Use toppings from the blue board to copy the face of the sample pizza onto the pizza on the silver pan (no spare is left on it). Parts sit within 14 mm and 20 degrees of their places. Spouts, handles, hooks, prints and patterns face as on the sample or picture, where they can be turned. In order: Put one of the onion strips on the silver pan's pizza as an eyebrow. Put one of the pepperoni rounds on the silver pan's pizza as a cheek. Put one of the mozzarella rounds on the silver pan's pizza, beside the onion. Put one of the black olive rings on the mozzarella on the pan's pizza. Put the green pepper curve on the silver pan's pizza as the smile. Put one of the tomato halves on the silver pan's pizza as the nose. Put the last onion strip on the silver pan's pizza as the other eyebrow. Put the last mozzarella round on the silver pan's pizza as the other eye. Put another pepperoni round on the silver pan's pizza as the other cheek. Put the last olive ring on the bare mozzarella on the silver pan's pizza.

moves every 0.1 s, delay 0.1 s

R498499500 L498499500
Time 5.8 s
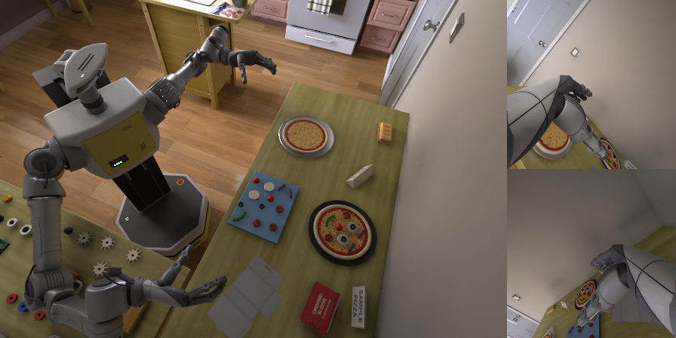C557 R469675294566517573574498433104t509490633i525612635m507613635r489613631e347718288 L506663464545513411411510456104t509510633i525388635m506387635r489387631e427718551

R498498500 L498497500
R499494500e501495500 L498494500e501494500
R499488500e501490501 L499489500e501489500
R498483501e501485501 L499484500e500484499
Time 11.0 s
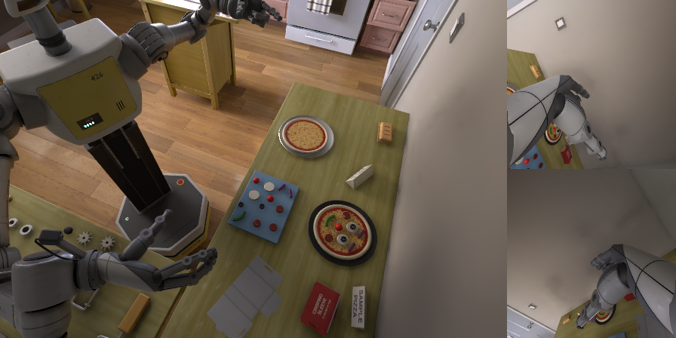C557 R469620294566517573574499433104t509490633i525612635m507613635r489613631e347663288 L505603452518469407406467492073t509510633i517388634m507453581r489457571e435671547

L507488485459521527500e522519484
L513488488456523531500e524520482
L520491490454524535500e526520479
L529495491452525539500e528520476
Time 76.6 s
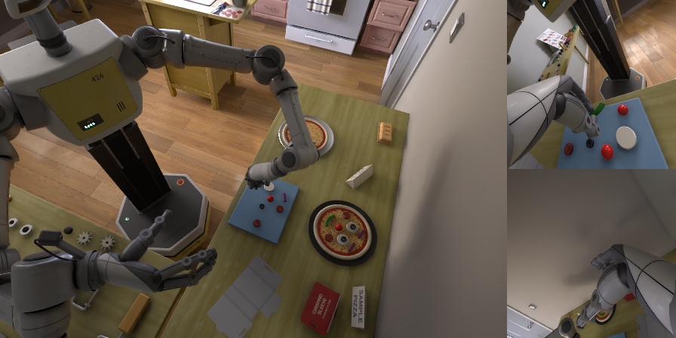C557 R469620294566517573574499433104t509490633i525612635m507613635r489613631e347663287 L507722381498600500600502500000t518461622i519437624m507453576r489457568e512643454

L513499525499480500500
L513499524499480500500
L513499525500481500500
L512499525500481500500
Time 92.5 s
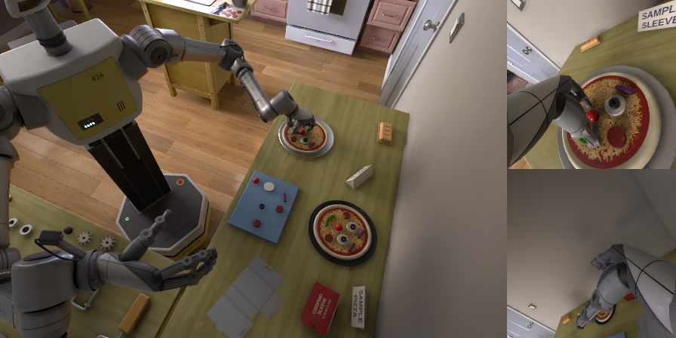C557 R469620294566517573574499433104t509490633i525612635m507613635r489613631e347663288 L557739457502600501404502471020t515475623i517424624m507453579r489456570e473681518

hold
L498492500
L498483499t500498500i500502500
L497473494500501499500t501494500i501506500
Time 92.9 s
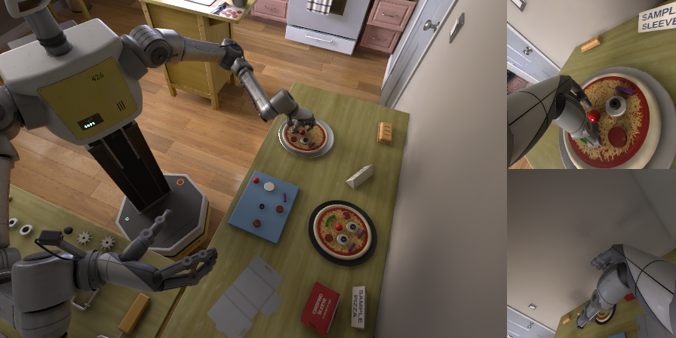C557 R469620294566517573574499433104t509490633i525612635m507613635r489613631e347663288 L557736457502600501404502471020t515475623i517424624m507453580r489456571e474680518

L495467486500502500500e511487499
L490470471500504500500t501494500i501506500e515491491
L486478459500504500500t500497499i500504499
L484485452500504500500t501491497i501509496m500500498r500500498
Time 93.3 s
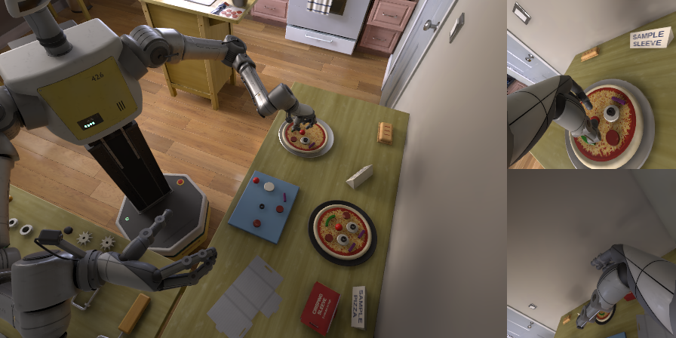C557 R469620294566517573574498433104t509490633i525612635m507613635r489613631e347663288 L554725446503600501403503475010t517468622i518431624m507453580r489456571e479677515

L484490450500504500500t500499500i500501500m500500501r500500501
L484494450500505501500r500500501
L484496450500505501500e516512464
L483497450500505500500e514512463
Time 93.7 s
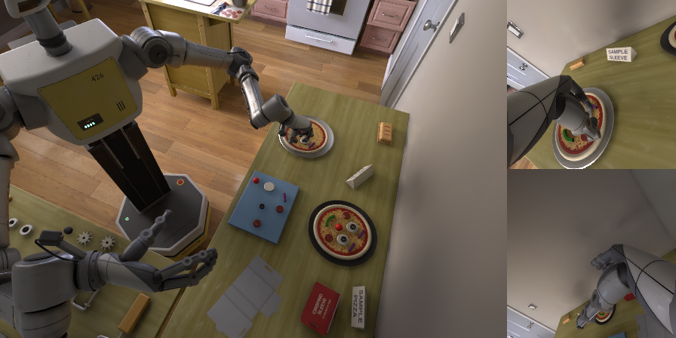C557 R469620294566517573574499433104t509490633i525612635m507613635r489613631e347663288 L547722425502600501402502481007t517466622i518432624m507453581r489456571e485683501

L483498451499504500500i500499500e512513461
L483499450499504500500
L483500450500505500500
L483502450500505500500
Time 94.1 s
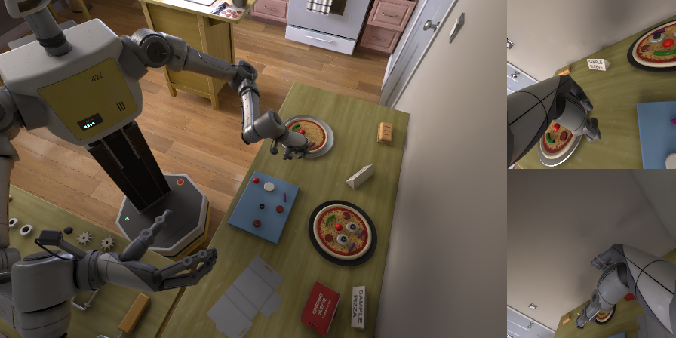C557 R469620294566517573574499433104t509490633i525612635m507613635r489613631e347663288 L540722403503600501401503488008t517467622i518432624m507453581r489456571e489688485

L484503451499504500500
L484506453499504500500e504508458
L485508456500504500500
L488511463500504500500
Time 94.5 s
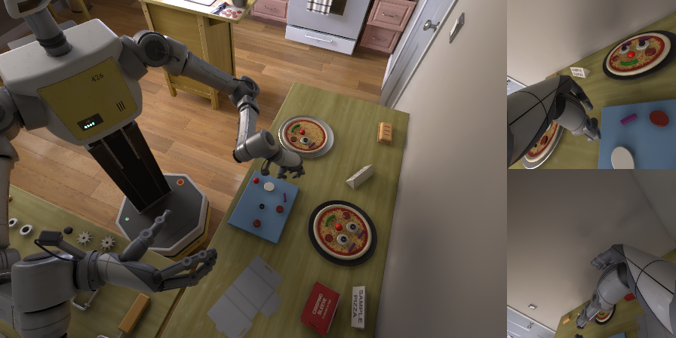C557 R469620294566517573574499433104t509490633i525612635m507613635r489613631e347663288 L534725383502600501400502494008t517467622i518432624m507453581r489456571e490692467

L490513472499503500500
L493514483499502500500
L496513492499502500500
L498507498
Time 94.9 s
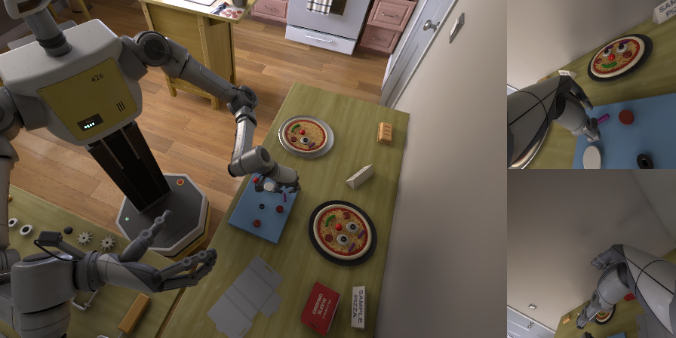C557 R469620294566517573574499433104t509490633i525612635m507613635r489613631e347663287 L531731374502600501400502498008t517467622i518432624m507453581r489456571e489695460

hold
hold
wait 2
L500499501
L500500501
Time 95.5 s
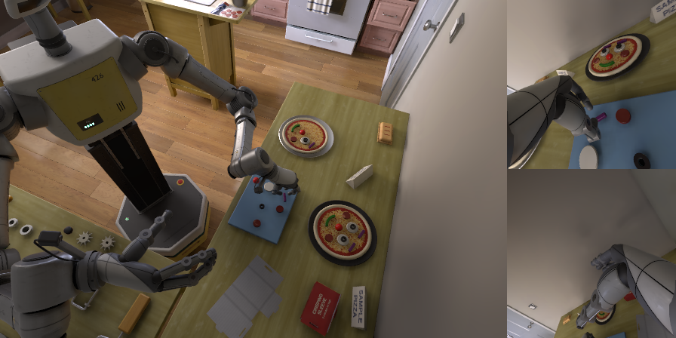C557 R469620294566517573574499433104t509490633i525612635m507613635r489613631e347663288 L531732374502600500400502498008t517467622i518432624m507453581r489456571e488696460

hold
hold
hold
L499503501
L499508501
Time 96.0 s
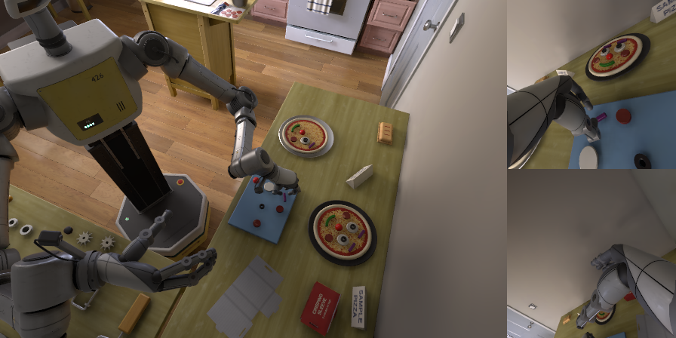C557 R469620294566517573574499433104t509490633i525612635m507613635r489613631e347663288 L531733374502600500400502498008t517467622i518432624m507453581r489456571e488696461

L499511501
L499511500
L499509501
L500507501
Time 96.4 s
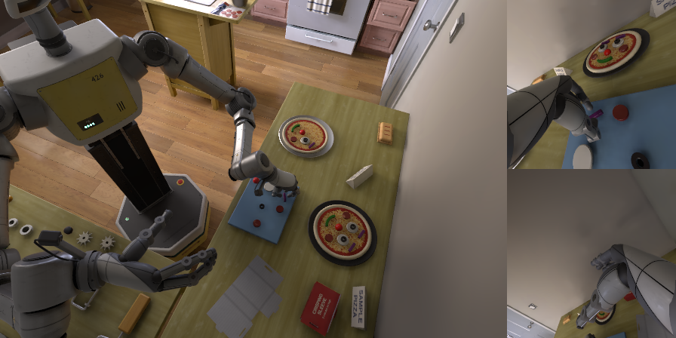C557 R469620294566517573574499433104t509490633i525612635m507613635r489613631e347663288 L531738374502600500400502498008t517467622i518432624m507453581r489456571e487697461

L499505500
L499503500
L499501501
hold
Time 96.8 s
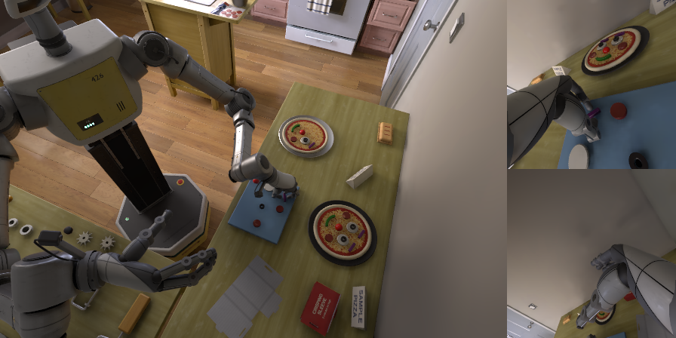C557 R469620294566517573574498433104t509490633i525612635m507613635r489613631e347663288 L531739374502600500400502498008t517467622i518432624m507453581r489456571e486698461

Lt500498500i500501500
Lt501495500i500505500
hold
Lt501495500i501505500
Lt501495500i501504500
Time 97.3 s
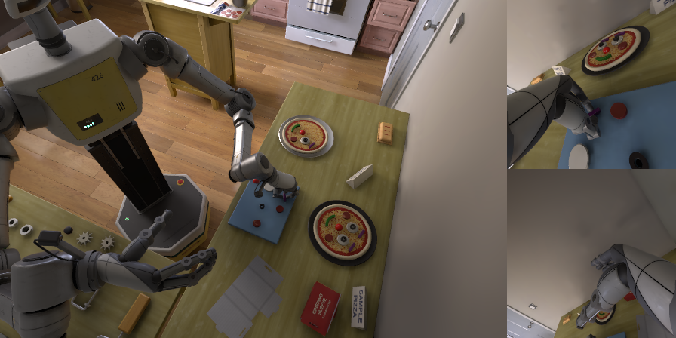C557 R469620294566517573574499433104t509490633i525612635m507613635r489613631e347663288 L531739374502600500400502498001t518462622i519436623m507453581r489456571e486698461

Lt501495500i501504500
Lt500499499i500501499m500500499r500500499
Lm500500497r500500498
Lr500500497
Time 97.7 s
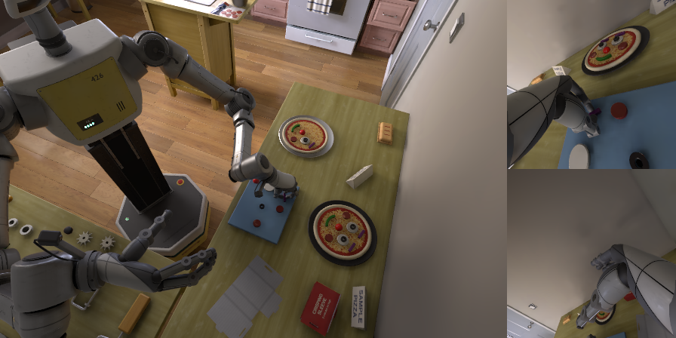C557 R469620294566517573574499433104t509490633i525612635m507613635r489613631e347663288 L531739374502600500400502498000t518461622i519437623m507453579r489456570e486698461

L499497501t500498500m500500497e503496498
L499494501
L500492500
L499491500
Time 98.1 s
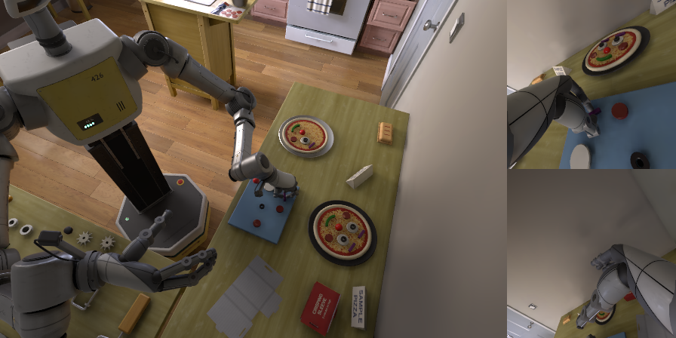C557 R469620294566517573574499433104t509490633i525612635m507613635r489613631e347663288 L531738374502600500400502498000t518460622i519437623m507453577r489456568e487697461

L499489500
L499488500
L499488500
L499490501
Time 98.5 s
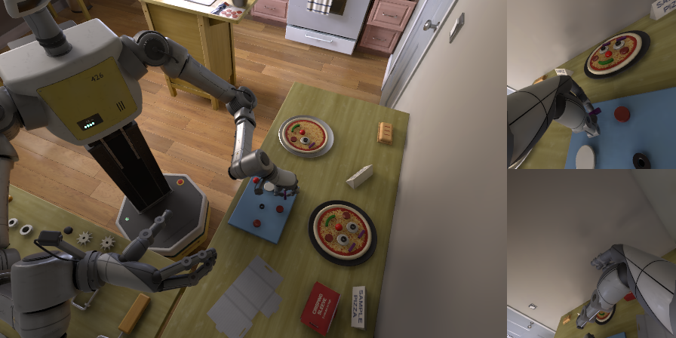C557 R469620294566517573574499433104t509490633i525612635m507613635r489613631e347663288 L531733374502600500400502498000t518460622i519437623m507453577r489456568e488696461

L499494501
hold
hold
L501492503500502500500
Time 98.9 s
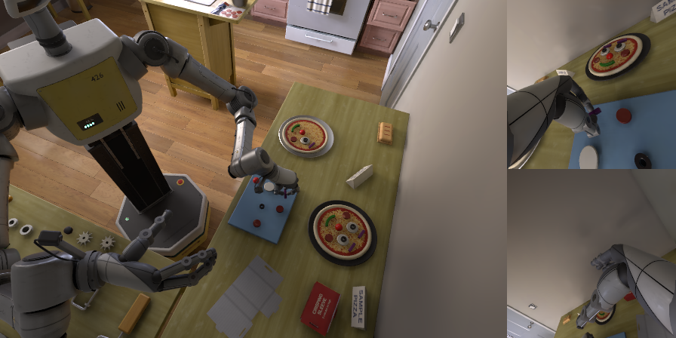C557 R469620294566517573574499433104t509490633i525612635m507613635r489613631e347663288 L531732374502600500400502498000t518460622i519437623m507453577r489456568e488696461

L504484508500505500500
L511480521500507500500
L518480533500510500500e511479537
L523483542500512500500e509475548
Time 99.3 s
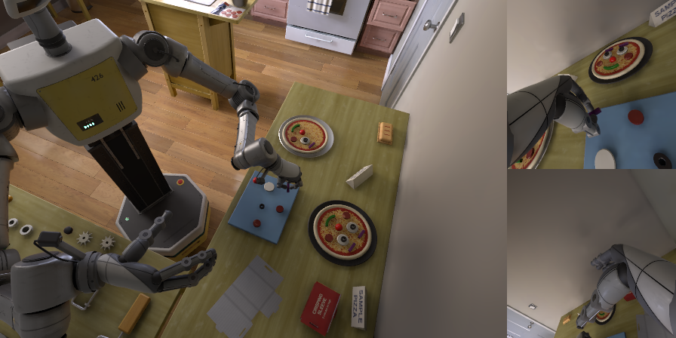C557 R469620294566517573574499433104t509490633i525612635m507613635r489613631e347663288 L536725382502600500400502508000t518460622i519437623m507453577r489456568e491690471

L526488548500512500500e505473552
L528492550500512500500
L528495549500513500500
L527497549499513500500
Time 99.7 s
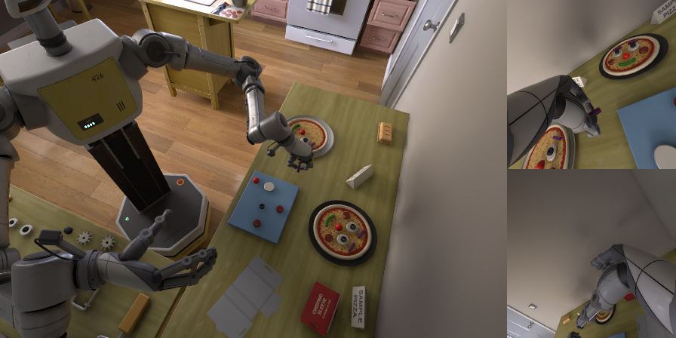C557 R469620294566517573574499433104t509490633i525612635m507613635r489613631e347663288 L548722402502600500404502527000t518460622i519437623m507453577r489456568e492678494

L527498549499512500500
L528499550500512500500
L527499549500513500500e494467531
L527501549500513499500e496465525
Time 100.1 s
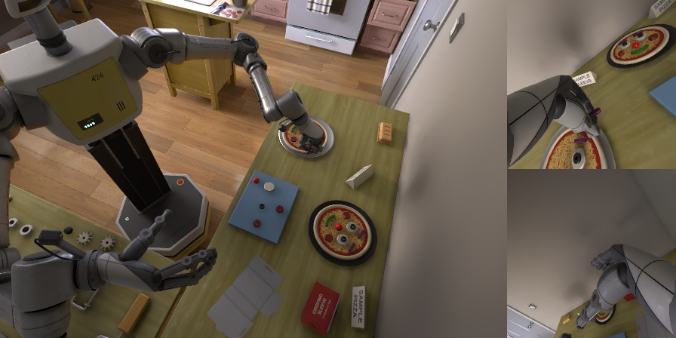C557 R469620294566517573574499433104t509490633i525612635m507613635r489613631e347663288 L560722423501600499411501545000t518460622i519437623m507453577r489456568e489664511

L527504548500512499500
L526508548500512500500
L525512546500512500500
L521518538499511499500
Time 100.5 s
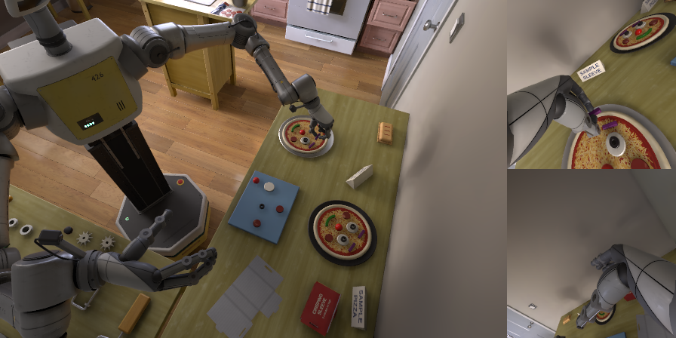C557 R469620294566517573574499433104t509490633i525612635m507613635r489613631e347663288 L572726444501600499421502561000t518460622i519437623m507453577r489456568e488651517

L515523527499509499500
L507524514500506500500
L501522505501503500500
L498516501
